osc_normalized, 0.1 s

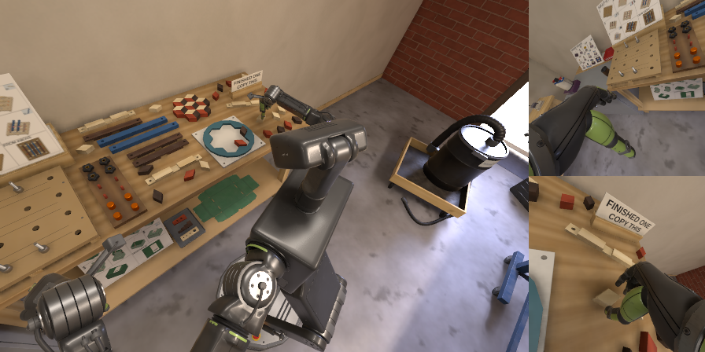R 481 -624 51, 0 -1 -100, 63 -78 1, 28, tips 15 17 124, 15 77 125, 6 43 74, -10 40 66, -21 40 59. L 331 427 284, 1 1 -100, -97 -26 -1, 96, tips 15 12 123, 21 -106 124, 4 -106 125, -13 -107 122, -28 -104 102. Base. Camera 11 356 889, 22 -58 -79, -85 -51 14

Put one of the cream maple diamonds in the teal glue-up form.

[0.000, 0.001, -0.035, 0.000, 0.000, 0.000, 0.51, 0.000, 0.034, 0.000, 0.006, -0.024, 0.000, 0.000, 0.000, 0.000, 0.000, 0.000, 0.000, 0.000, 0.000, 0.000, 0.000, 0.000, 0.000, 0.000, 0.000, 0.000, -1.00, 0.000, 0.000, 0.000, 0.000, 0.000, 0.000, 0.000, 0.000, 0.000, 0.000, 0.000, 0.000, 0.000, 0.000, 0.000, 0.000, 0.000, 0.000]
